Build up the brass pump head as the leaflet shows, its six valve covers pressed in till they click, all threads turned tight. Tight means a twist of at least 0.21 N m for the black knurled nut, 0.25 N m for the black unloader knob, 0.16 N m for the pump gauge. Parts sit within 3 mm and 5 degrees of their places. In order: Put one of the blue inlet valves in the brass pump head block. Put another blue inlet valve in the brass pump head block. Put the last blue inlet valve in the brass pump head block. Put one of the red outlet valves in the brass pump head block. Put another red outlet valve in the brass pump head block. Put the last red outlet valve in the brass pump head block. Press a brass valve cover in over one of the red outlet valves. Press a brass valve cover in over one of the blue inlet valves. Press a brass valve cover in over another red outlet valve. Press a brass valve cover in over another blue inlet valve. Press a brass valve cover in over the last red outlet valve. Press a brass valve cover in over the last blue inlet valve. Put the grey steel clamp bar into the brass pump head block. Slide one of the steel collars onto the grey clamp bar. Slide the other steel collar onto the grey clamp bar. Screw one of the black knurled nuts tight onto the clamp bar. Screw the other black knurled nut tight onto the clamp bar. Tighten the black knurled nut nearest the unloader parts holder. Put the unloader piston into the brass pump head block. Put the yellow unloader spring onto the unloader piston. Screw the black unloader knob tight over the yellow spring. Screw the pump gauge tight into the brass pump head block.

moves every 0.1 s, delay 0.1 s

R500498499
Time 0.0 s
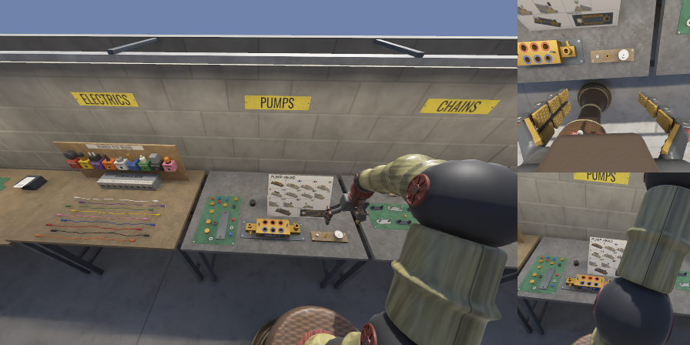C544 R595683355500600500600500493132e564546282

R500498499 B500503498
B501511494
B503522488
B505533481
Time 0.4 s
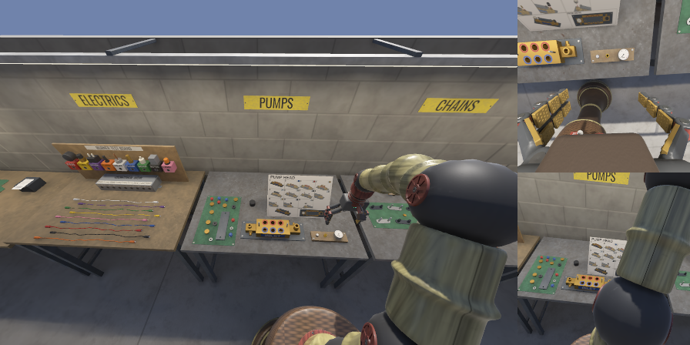C543 R594683355499600500600501493132e561546282

B507543475
B508552470
B509560466
B510566462
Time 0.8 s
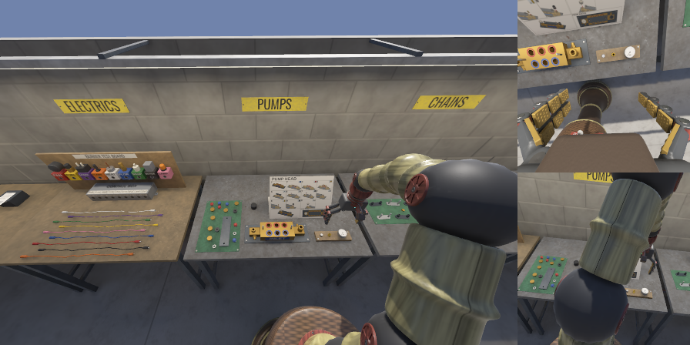C544 R594683356500600500600500493132e563546282

B511569460
B512571459
R500499499 B512571460
B511569461
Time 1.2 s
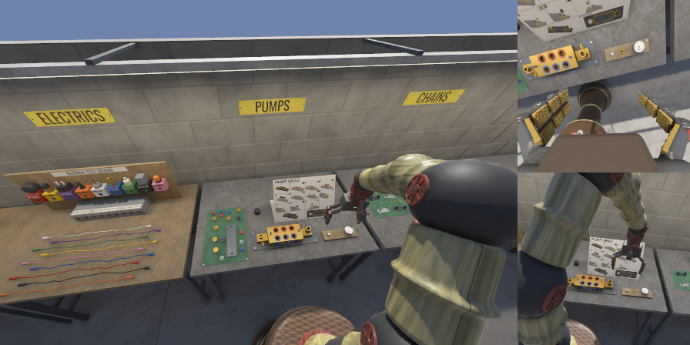C543 R596683356500600500600500493132e564546282

B510565463
B509559466
B508552470
B506543475
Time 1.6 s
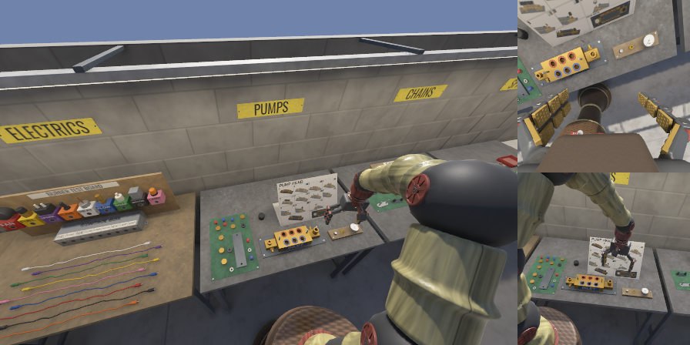C544 R596682355500600500600500493132e565546282

B505534481
B503522487
B502511494
hold
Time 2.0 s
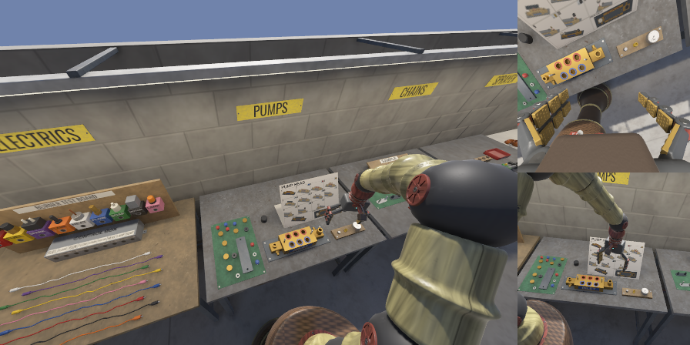C544 R597683355500600500600500493132e566546281

hold
hold
hold
hold
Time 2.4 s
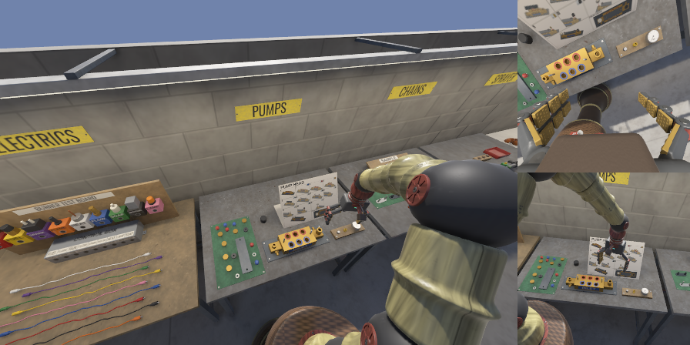C544 R595683355500600500600500493132e563546282

hold
hold
hold
R493502501500499500460
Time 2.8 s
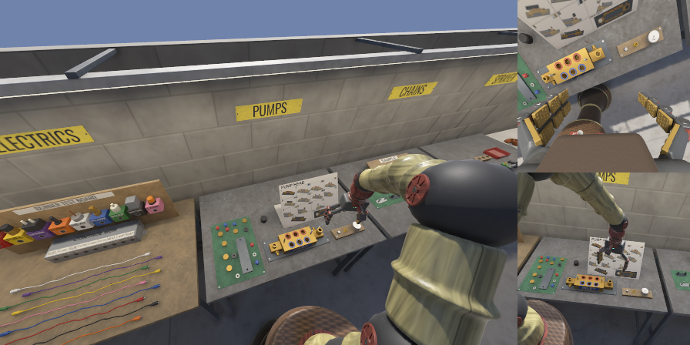C544 R595683355500600500600500493132e564546282

R484505503500499500460
R470512508500498500460
R458516512500497500500
R451520513500496500500
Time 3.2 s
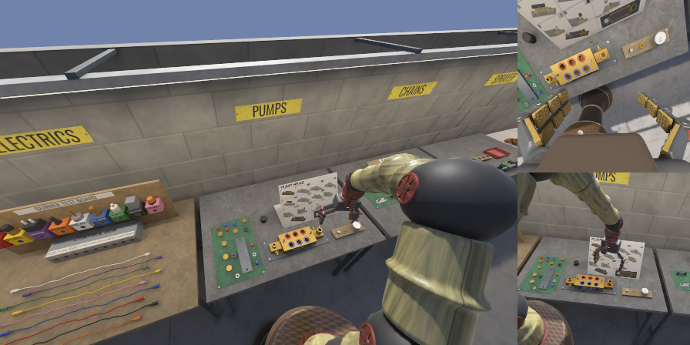C544 R585687359500600499600500495131e560547286

R449520514501496500460
R450520513501496501460
R450519513501496501460
R451520513501496501460
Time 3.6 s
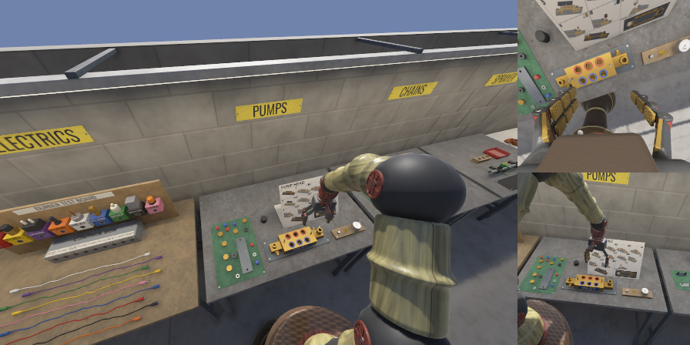C544 R565696365501600499600499501100e554551293

R451520514501496501460
R451520514501497501460
R451520514501497501460
R451520514500496501464
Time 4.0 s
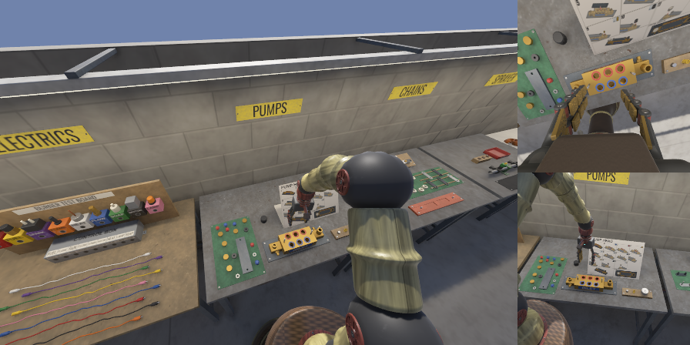C544 R545705371501600500600499505063e545557301

R451520514500496501500
R451520514501496501500
R451521513501496501500
R452520513501496501500
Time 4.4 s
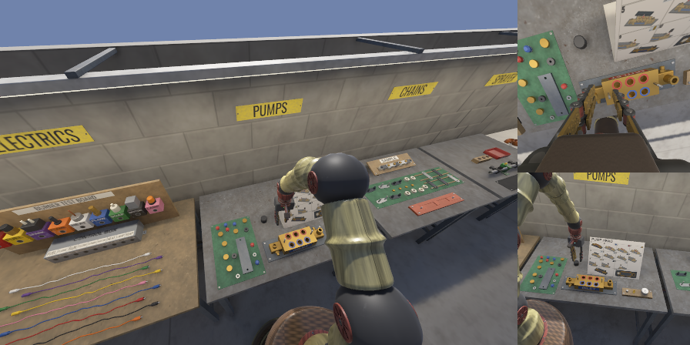C544 R525714377501600499599499511036e535565309

R452520514501496501500
R452520514501496502500
R451520514501496502500
R451520514501497501500
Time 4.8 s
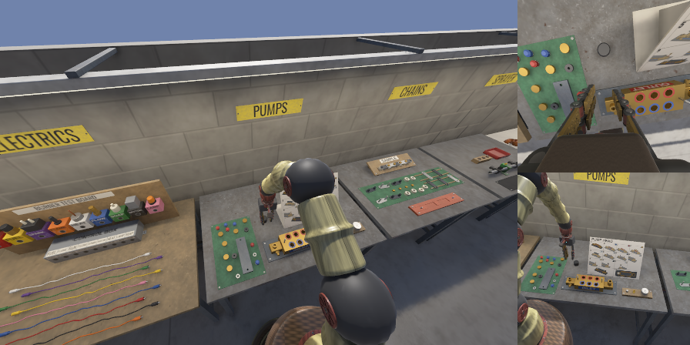C544 R506723383501600500599500516036e524574316

R451519514501497501500
R452520514500496501500
R452519515500496501500
R452520515501496501500
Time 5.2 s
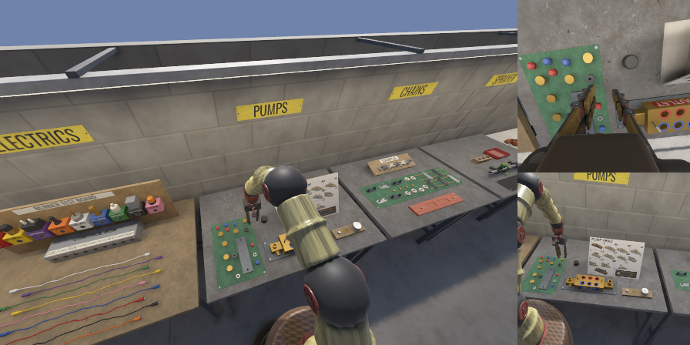C544 R486732389501600499598499521036e513586322

R451519515501496501500
R452521513501496501500
R454521513501497501500
R463525510501497501500
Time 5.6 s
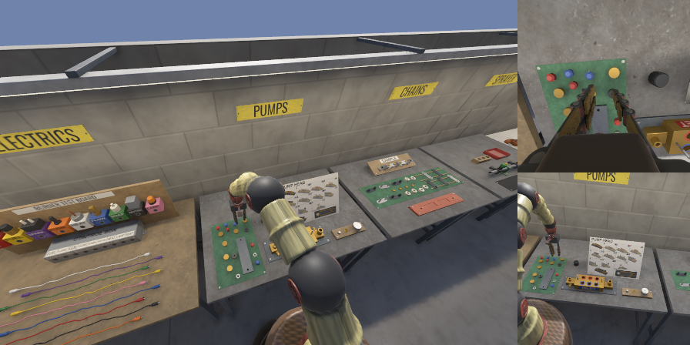C544 R466741395501600499597499526036e502600326

R473526508
R487522503501498501500
R497514501
R502506499
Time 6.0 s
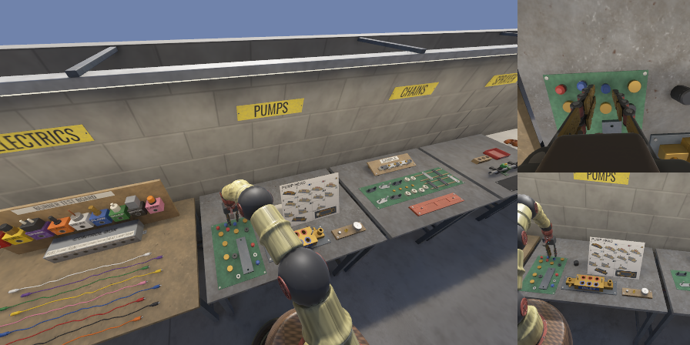C544 R459750397501600500596499529036e497610328

hold
hold
hold
hold
hold
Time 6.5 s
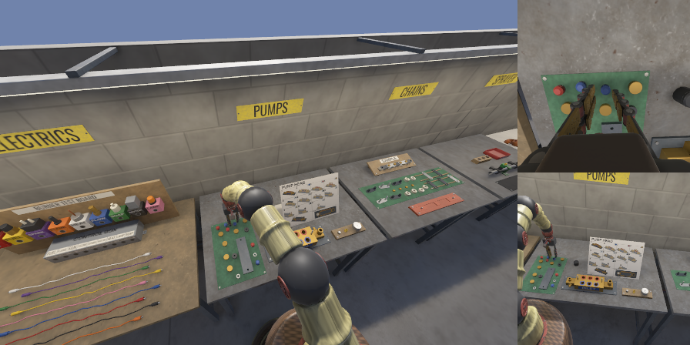C544 R459751398500600500596500529036e497611328

hold
R502496498
R502495498
R502496499
hold
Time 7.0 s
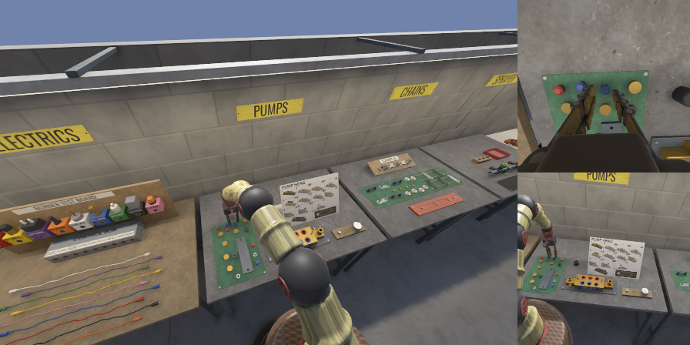C544 R459750398500600500596500529036e497610328

hold
hold
R502503499
R504508500
R504512499
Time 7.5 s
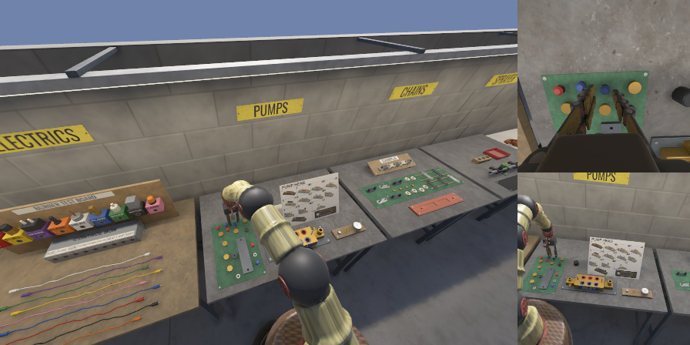C544 R459752398500600500596500529036e497612329

R502511499
R501508499
R501505499
hold
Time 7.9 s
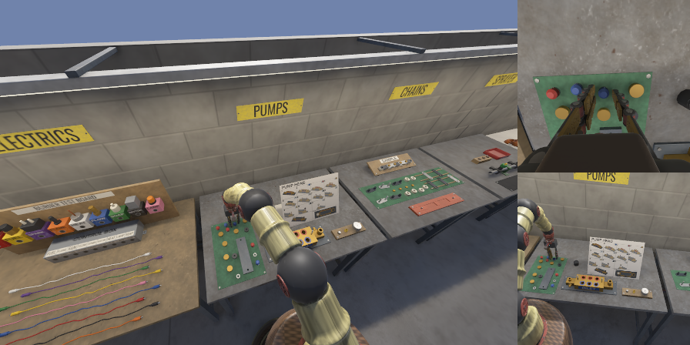C544 R460757398500600500596500529036e497615329

hold
R501497499500500500482
hold
hold
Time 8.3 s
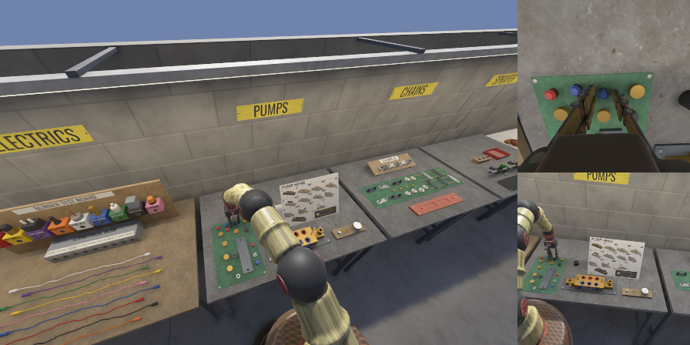C544 R460757398500600500596500529036e497615330

hold
hold
hold
hold
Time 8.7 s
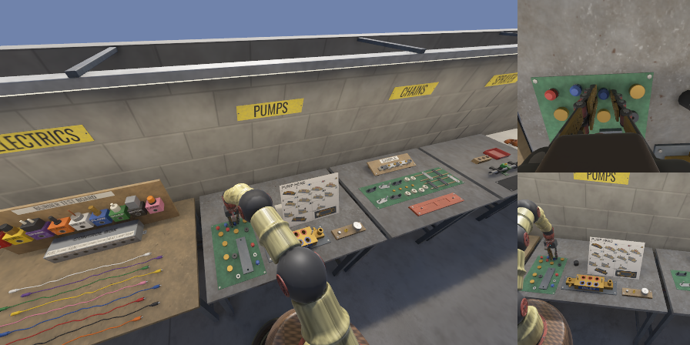C544 R460757398500600500596500529023e497615330

hold
hold
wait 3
R501490499
R504482498
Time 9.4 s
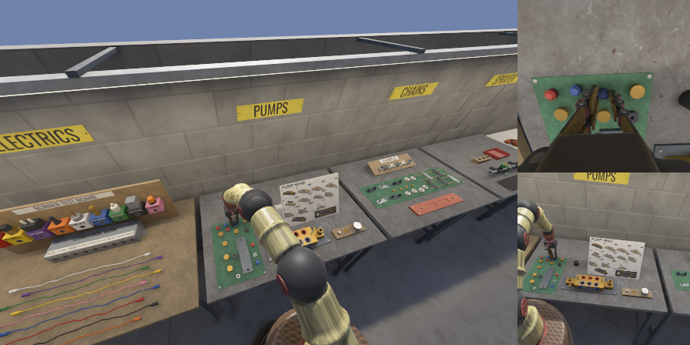C544 R460757398500600500596500529022e497615329

R518476494
R536477488
R549481485
R553486484
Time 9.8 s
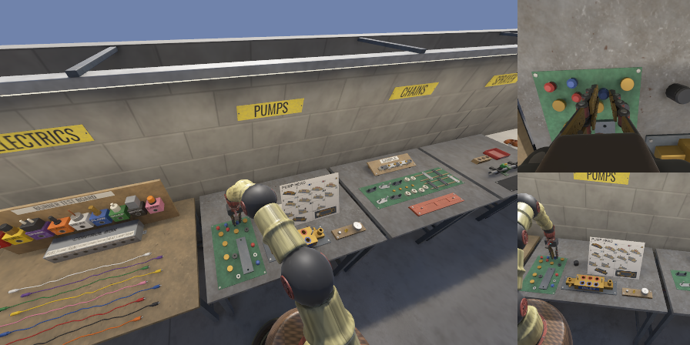C544 R470749395500600501596500529022e505602327

R553490483
R552491484
R553491484
R554491483
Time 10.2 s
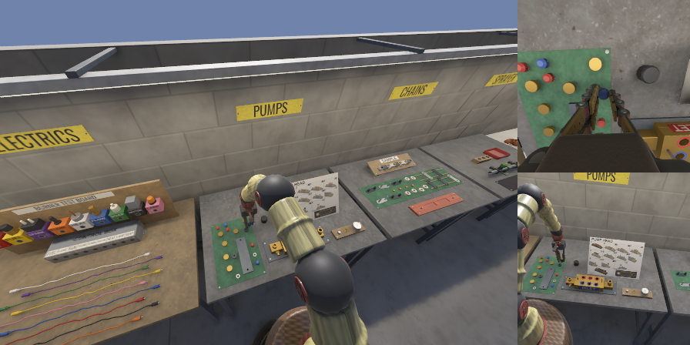C544 R490745389500600500596500529022e515593326

R554490484
R554490484
R553491484
R553491483
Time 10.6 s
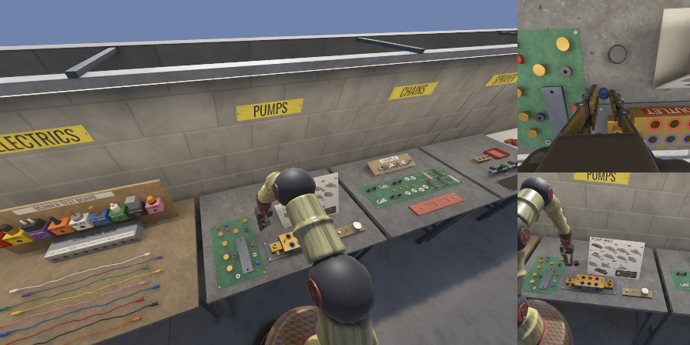C544 R511742382500600500596500529022e527585323

R553491484
R554491484
R554491484
R554491484
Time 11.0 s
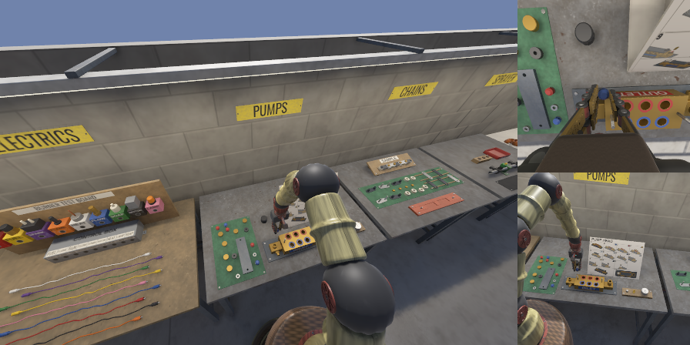C544 R532739376500600500596500529022e540579320

R554491483
R553491484
R553491484
R552493485
